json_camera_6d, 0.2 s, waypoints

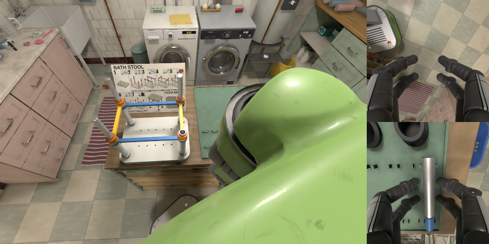R 470 52 883, -1 55 84, 100 -4 4, 30, tips 18 -23 147, 18 23 147, -18 22 147, -18 -23 147. L -531 638 344, 0 55 84, -90 36 -24, 34, tips 18 25 146, 18 -25 146, -18 -25 147, -18 25 147. Base. Head -40 57. Camera 798, 0 -54 -84
{"right": {"position": [0.470, 0.052, 0.883], "rotation": [-0.054, -0.835, 0.547, 0.998, -0.041, 0.037], "gripper": 0.030, "thumb": [0.018, -0.023, 0.147], "index": [0.018, 0.023, 0.147], "middle": [-0.018, 0.022, 0.147], "ring": [-0.018, -0.023, 0.147]}, "left": {"position": [-0.531, 0.638, 0.344], "rotation": [0.430, 0.756, -0.495, -0.903, 0.359, -0.235], "gripper": 0.034, "thumb": [0.018, 0.025, 0.146], "index": [0.018, -0.025, 0.146], "middle": [-0.018, -0.025, 0.147], "ring": [-0.018, 0.025, 0.147]}, "base": [0.000, 0.000, 0.000], "head": [-0.703, 0.995]}

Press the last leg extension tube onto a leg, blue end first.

{"right": {"position": [0.469, 0.054, 0.886], "rotation": [-0.055, -0.837, 0.545, 0.998, -0.044, 0.033], "gripper": 0.030, "thumb": [0.018, -0.023, 0.147], "index": [0.018, 0.023, 0.147], "middle": [-0.018, 0.022, 0.147], "ring": [-0.018, -0.023, 0.147]}, "left": {"position": [-0.531, 0.638, 0.345], "rotation": [0.430, 0.755, -0.495, -0.903, 0.360, -0.235], "gripper": 0.035, "thumb": [0.018, 0.025, 0.147], "index": [0.018, -0.025, 0.147], "middle": [-0.018, -0.025, 0.147], "ring": [-0.018, 0.025, 0.147]}, "base": [0.000, 0.000, 0.001], "head": [-0.703, 0.995]}
